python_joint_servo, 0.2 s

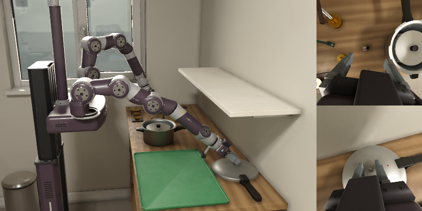R joints 6 85 20 24 -38 1 38, 762 -266 919, 76 -9 -64, -11 -99 0, 36. L joints 29 10 63 79 52 22 -98, 447 328 1011, 36 -14 -92, -36 -93 0, 94. Torso joints 846. Base. Camera 174 -1520 1601, 16 94 -29, 99 -16 0
right.servo_j([0.109, 1.478, 0.357, 0.424, -0.670, 0.009, 0.669])
right.gripper.move(0.036)
left.servo_j([0.508, 0.169, 1.103, 1.371, 0.916, 0.380, -1.715])
left.gripper.move(0.094)
torso.move(0.846)
base.move(0.000, 0.000, 0.000)

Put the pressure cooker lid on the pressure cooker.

right.servo_j([0.109, 1.475, 0.354, 0.432, -0.670, 0.008, 0.669])
right.gripper.move(0.000)
